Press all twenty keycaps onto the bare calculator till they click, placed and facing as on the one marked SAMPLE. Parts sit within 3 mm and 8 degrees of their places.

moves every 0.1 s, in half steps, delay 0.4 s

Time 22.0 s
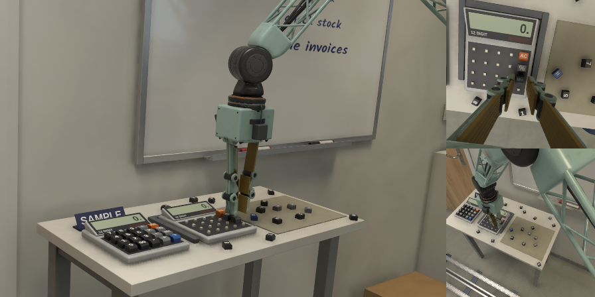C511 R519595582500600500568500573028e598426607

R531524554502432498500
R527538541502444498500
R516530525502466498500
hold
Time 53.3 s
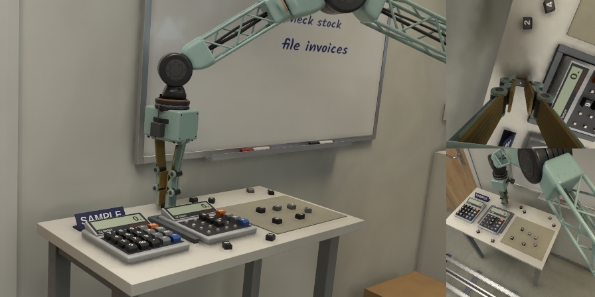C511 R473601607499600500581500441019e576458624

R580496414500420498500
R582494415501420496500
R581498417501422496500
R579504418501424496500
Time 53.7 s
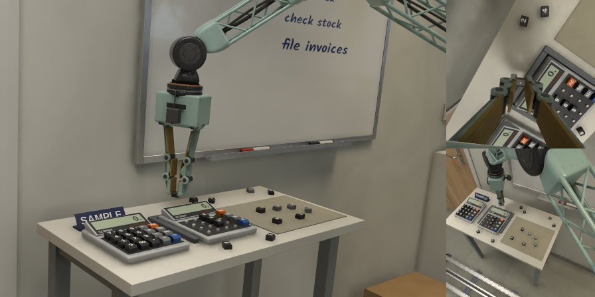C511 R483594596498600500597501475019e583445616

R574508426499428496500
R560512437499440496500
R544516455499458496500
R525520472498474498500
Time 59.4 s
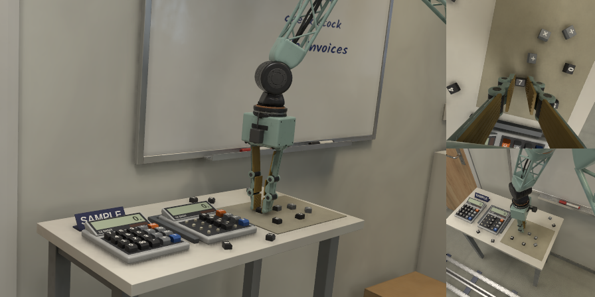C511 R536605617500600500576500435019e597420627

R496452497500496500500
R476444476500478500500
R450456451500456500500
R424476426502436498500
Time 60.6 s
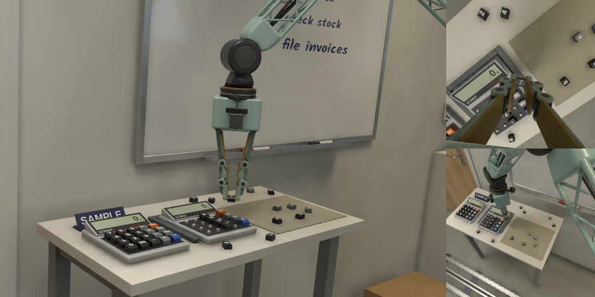C511 R510593591502600501599498511019e592432612

R460526461495466505500
R481528480495484505500
R493522493497494504500
R498514500
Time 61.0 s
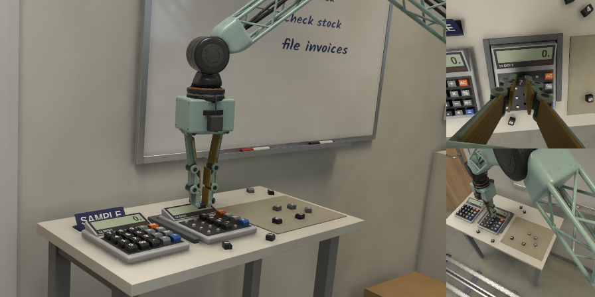C511 R492593574502600501580497560019e585448603

hold
hold
hold
R500502500
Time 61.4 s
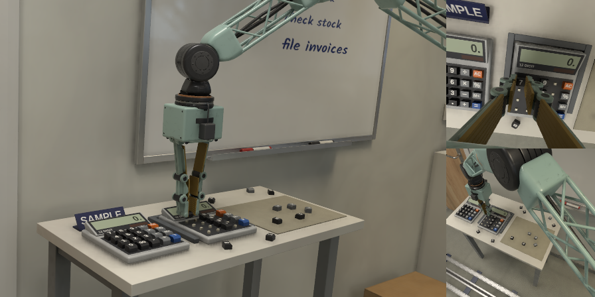C511 R489598571500600500573500568019e584452602

R500504500
R500512500
R500516500
R500514500
hold
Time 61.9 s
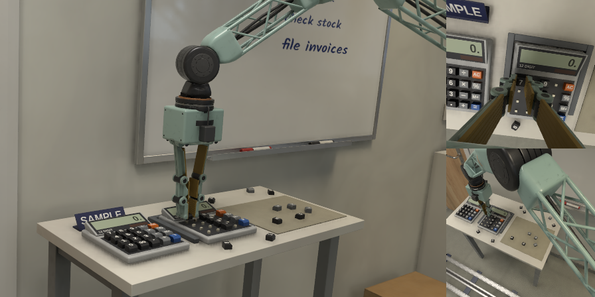C511 R489599571500600500573500568019e584452602

hold
hold
hold
R500502500500500500510
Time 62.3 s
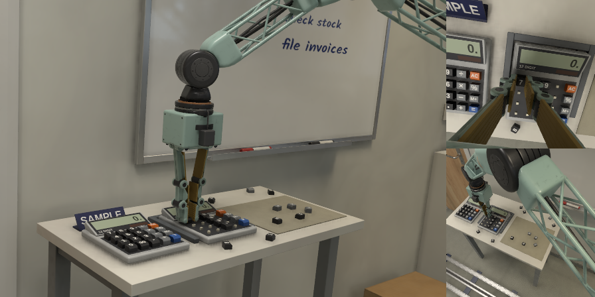C511 R489601571500600500573500568019e583454602

R500502500500500500509
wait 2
R500494500
R500468500
R501446504
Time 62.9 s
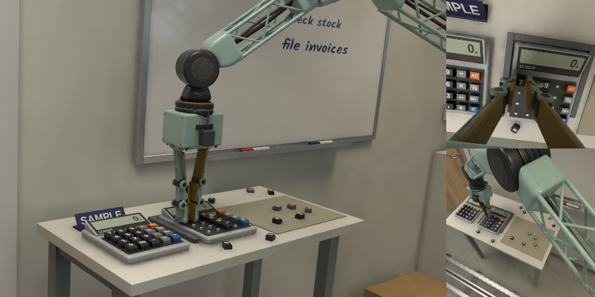C511 R489601571500600500573500568029e583454602

R508446534500492500500
R515470568500480500500
R521490601498470500500
R526500618500466498500
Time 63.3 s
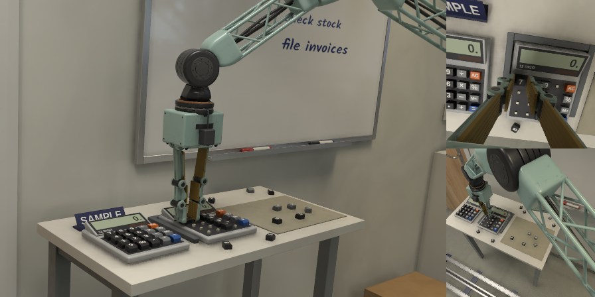C511 R488598571500600500573500568028e585450602

R528506629500464498500
R526512628500464498500
R528514631502464498500
R526514628502464498500
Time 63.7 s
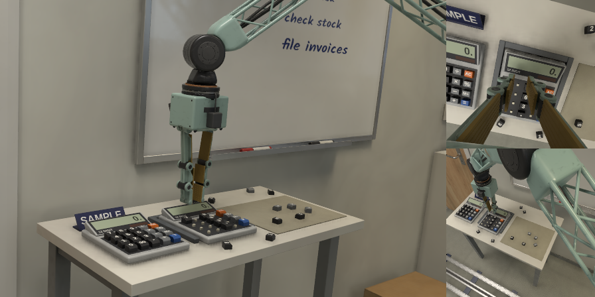C511 R492592586499600499562501579028e587439613

R526510618502466498500
R522510605502470498500
R517524576504476499500
R512540549504486499500
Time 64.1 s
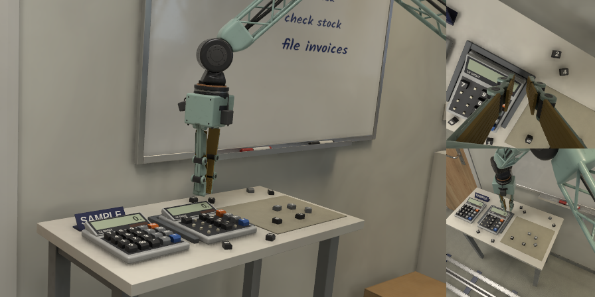C511 R498594613499600499539501592028e588433629

R506538521505494497500
R501514508502498498500
hold
hold
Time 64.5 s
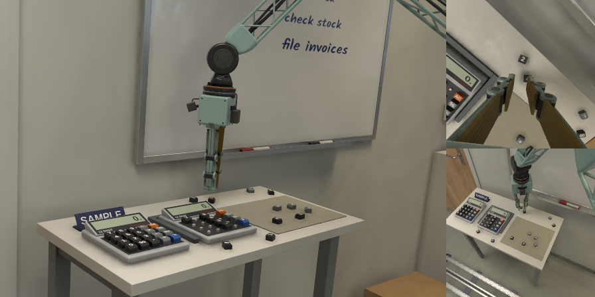C511 R502598632499600499520502598028e587432639

hold
hold
R500518498
R500532498
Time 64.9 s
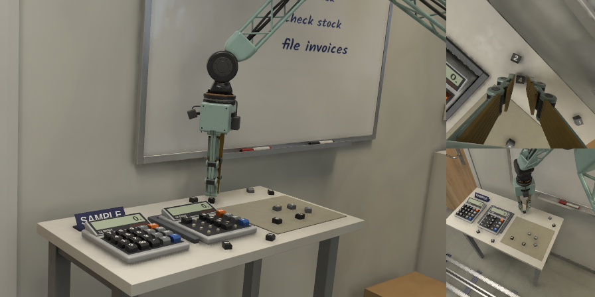C511 R503601634500600499518501598028e586434640

R500528498
hold
hold
hold
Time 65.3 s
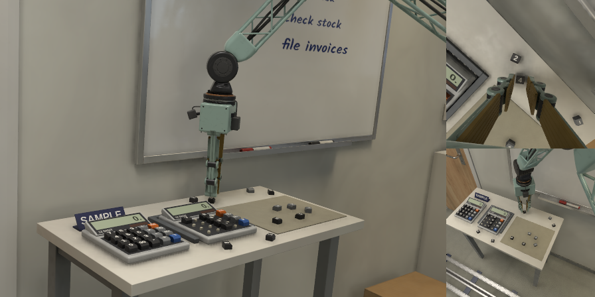C511 R503603634500600500518500598028e585436639

R500500500500500500472
hold
hold
hold
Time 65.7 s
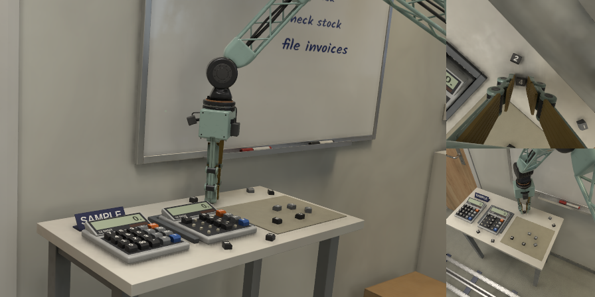C511 R503606634500600500518500598028e585436639

R500496500
R500472500
R499448496
R497438471500508500500
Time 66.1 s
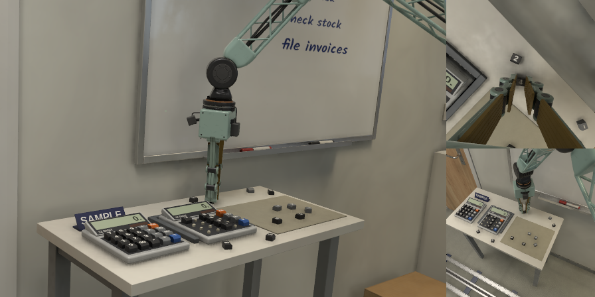C511 R503606634500600500518500598019e585436639

R492452440500516498500
R487474410502524498500
R484490392502528498500
R484500383500530500500
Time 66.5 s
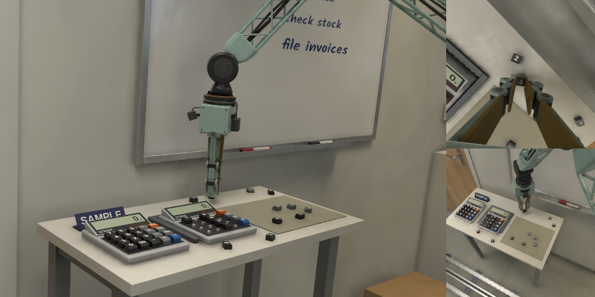C511 R503598633499600500519501598019e588431638

R483498385498530502500
R485498388498530502500
R485500386498530502500
R485504386498530502500
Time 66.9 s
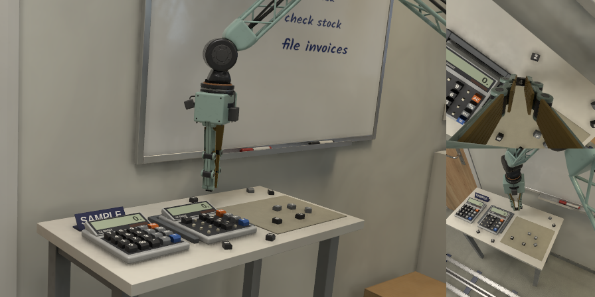C511 R500593614501600501536499593019e588433625

R485502388498530502500
R484506396498528502500
R486506406498526502500
R490514431496518501500
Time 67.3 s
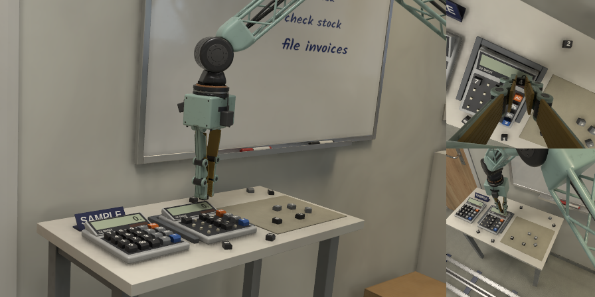C511 R496593590501600501556498583019e588439611

R493522456495512503500
R498526479
R501522494
R500512502
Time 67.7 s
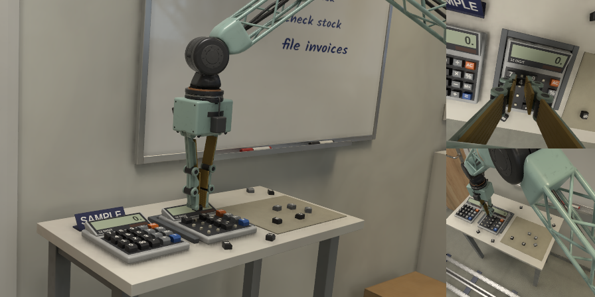C511 R494594570501600502571498570019e587447600

hold
hold
hold
R500502500
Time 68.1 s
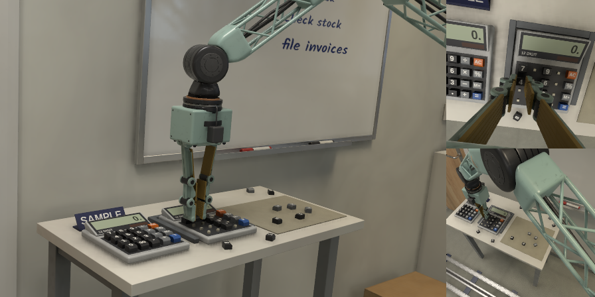C511 R493599566500600500574500568019e586449599

R502504500
R502512500
R500516500
hold
R500504500
